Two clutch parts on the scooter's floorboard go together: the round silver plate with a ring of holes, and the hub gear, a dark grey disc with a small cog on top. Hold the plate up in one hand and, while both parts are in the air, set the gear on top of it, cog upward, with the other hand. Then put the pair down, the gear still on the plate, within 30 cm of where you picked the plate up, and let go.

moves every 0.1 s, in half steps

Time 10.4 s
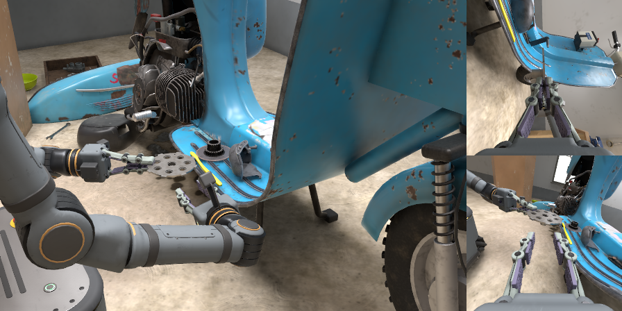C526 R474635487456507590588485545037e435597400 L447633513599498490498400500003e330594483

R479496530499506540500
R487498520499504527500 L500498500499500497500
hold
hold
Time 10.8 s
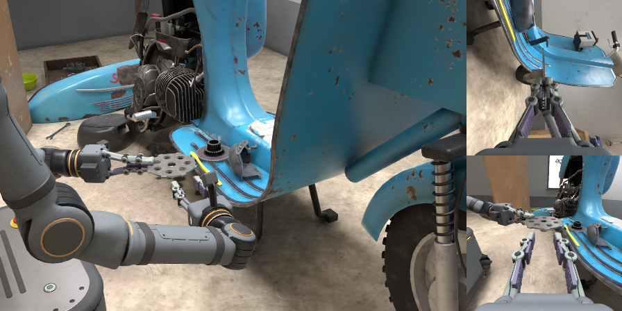C526 R472635490457500591591500543037e434597403 L447634513599498490498400500003e330594483

hold
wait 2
R497502505
R493506512
R485510528502500501500
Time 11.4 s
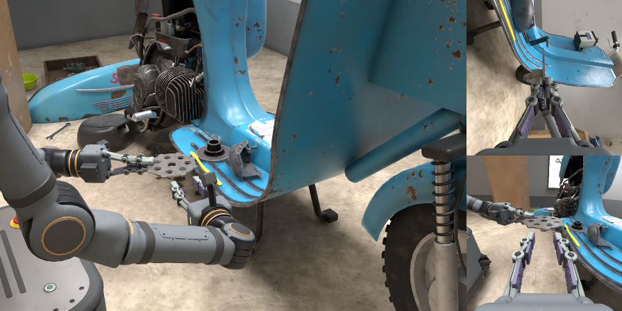C526 R472635491457500590590500543037e434596404 L447634513599498490498400500003e330594483

R480512541
R472510555
R472506560
R472502555
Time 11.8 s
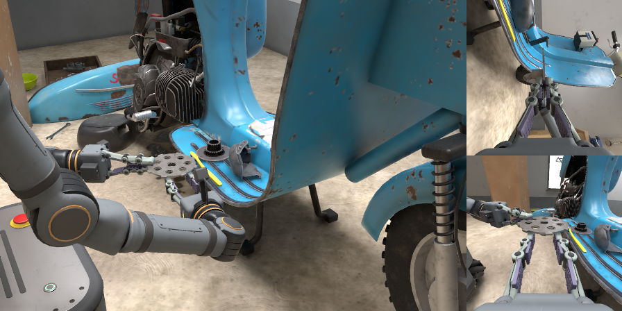C526 R467638501457499590590500543037e434595411 L447634513599498490498400500003e330594483

R476500548
R480500537
R485496533
R490498522
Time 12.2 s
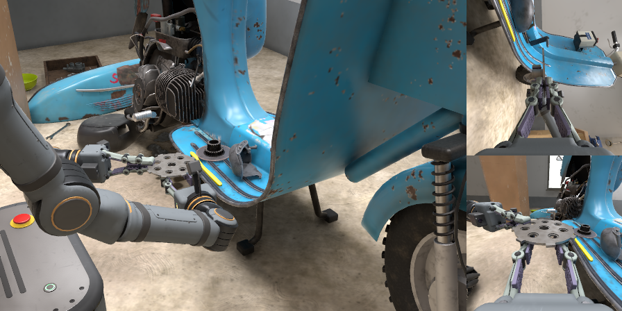C526 R464638508457499590590500543037e433594415 L447634513599498490498400500003e330594483

R492498514
hold
hold
hold
R500498500500500500463
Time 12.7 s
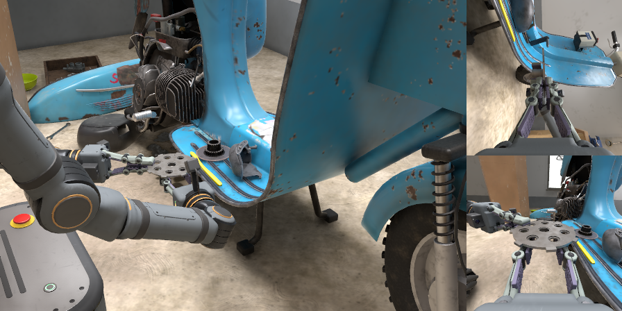C526 R463638510457499590591500543037e433594417 L447634513599498490498400500003e330594483

hold
hold
hold
hold
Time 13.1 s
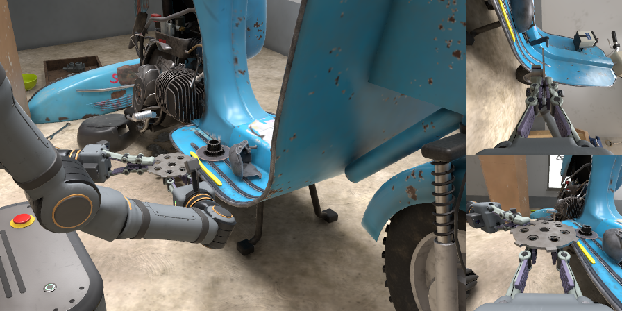C526 R463638510457499590590500543021e433594417 L447634513599498490498400500003e330594483

hold
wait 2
L498498499500500500540
L498498499500500500540
L498498499500500500540
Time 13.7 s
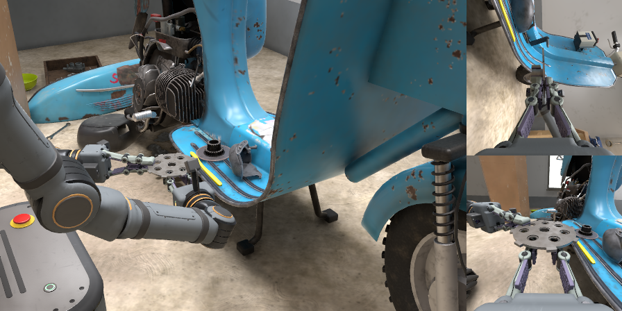C526 R463638510457500590590500543020e433594417 L447634513599498490498400500007e330594483

L498498499501500498540
L500498500501500498540
hold
hold
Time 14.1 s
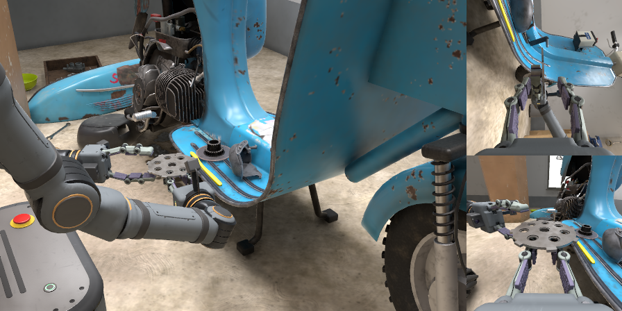C526 R463638510457500591591500543020e433594417 L447634513599497490497400500058e330594483

hold
L496498500
L491498500
L478498502
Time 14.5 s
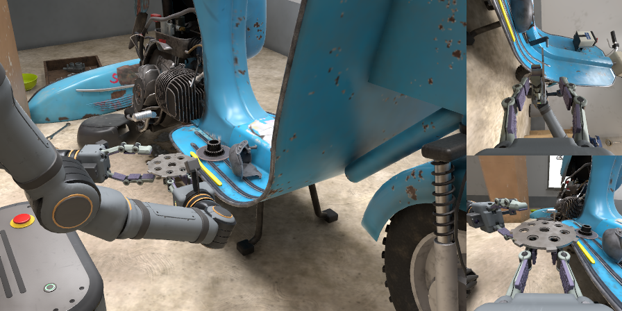C526 R463638510457500590590500543020e433594417 L446634513599497490497400500058e330594483

L468498505502502501500
L460496515507504504500
L462490527519508508500
L478478545533512511500
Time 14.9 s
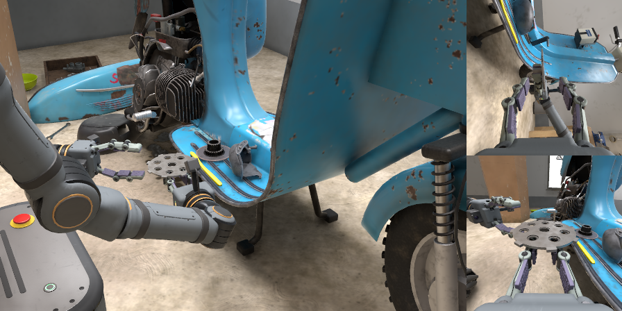C526 R463638510457500590590500543020e433594417 L440633517599501487500400494058e324591487

L500468559550516513500
L522464569560514515500
L538466573567512516500
L546474575569506515500
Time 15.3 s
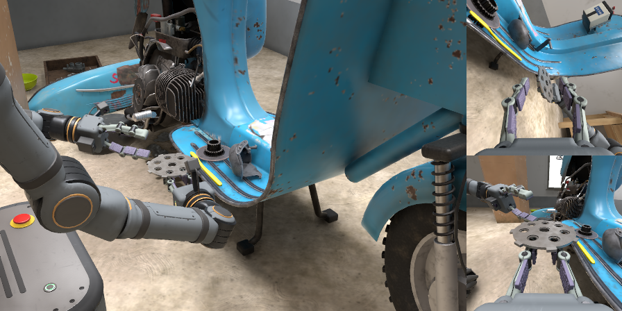C526 R463638510457500590590500543020e433594417 L444627529597517481507410457058e321587503

L551482578571502516500
L552492576572498514500
L552498576572494514500
L551508573569492515500
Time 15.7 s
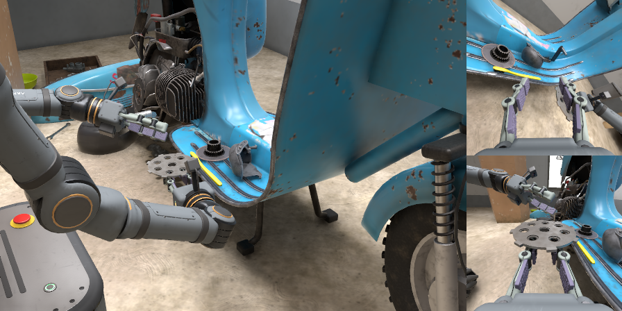C526 R463638510457500591591500543020e433594417 L453626543595532493515438423058e328589511

L548514571567490516500
L542524569563490518500
L537532566558488523500
L534538559553488524500
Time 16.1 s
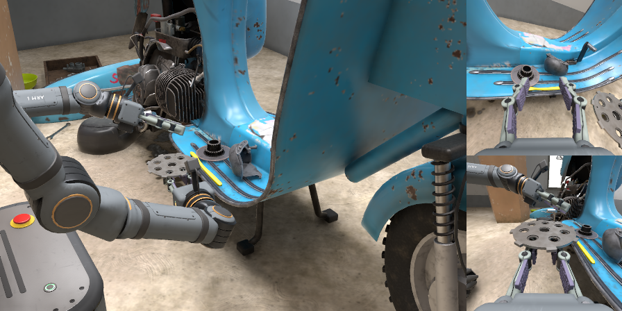C526 R463638510457500591591500543020e433594417 L461631556590542512525474407058e338593509

L528540549547488523500
L520536538537492520500
L512526525525494516500
L507516513515496510500
